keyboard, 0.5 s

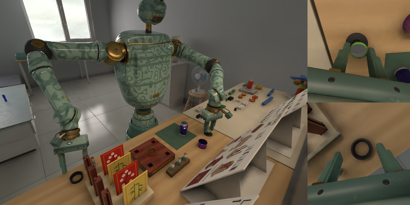R -301 483 394, 12 91 -39, -96 2 -26, 67. L 312 497 666, -1 100 0, -92 -1 -39, 33. Base. Camera 533, 0 45 89, 100 -1 0

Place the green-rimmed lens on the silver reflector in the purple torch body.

L> a79 r70 w6 q1 x33
